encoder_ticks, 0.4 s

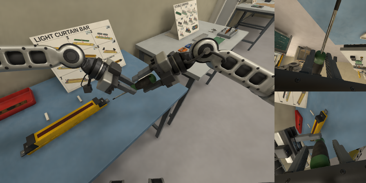R joints 58 47 -57 116 -79 59 -123, 390 -29 196, 0 80 -59, 0 -59 -80, 60. L joints 95 46 -104 115 118 -34 -38, 390 3 178, 0 -77 -64, 100 0 0, 26. Torso joints 455. Base. Head -2 49. Camera 118 -3 466, 66 -3 -75, -4 -100 0
2708,2586,1398,3373,1153,2725,650,60,3131,2567,870,3361,3386,1657,1620,26,455,0,0,2048,2021,2602

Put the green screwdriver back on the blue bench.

2711,2607,1414,3378,1178,2737,640,60,3132,2567,870,3361,3386,1657,1620,17,455,0,0,2048,2020,2602
